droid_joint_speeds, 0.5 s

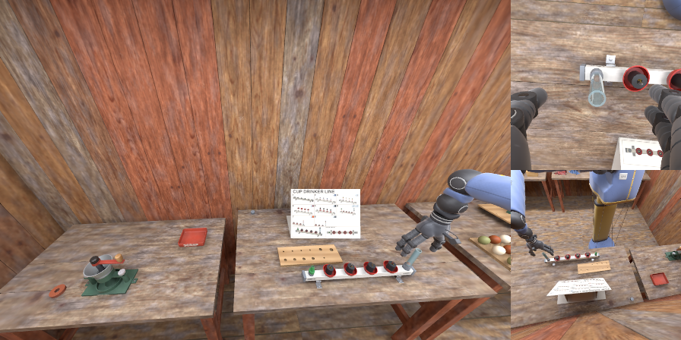R joints 81 97 -94 95 -78 0 8, 451 -855 192, 0 0 -100, 18 98 0, 128, tips 0 -74 181, 15 77 181, -15 77 181. Torso joints 890. Base. Camera 141 -33 882, 85 -20 -49, -23 -97 -1

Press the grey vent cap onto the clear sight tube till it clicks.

[0.01, 0.00, 0.02, 0.01, -0.02, 0.00, 0.01, 0.01, 0.000, 0.004, -0.003, 0.000, -0.013, 0.000, 0.000, -0.011, -0.001, 0.000, 0.000, 0.000, 0.000]
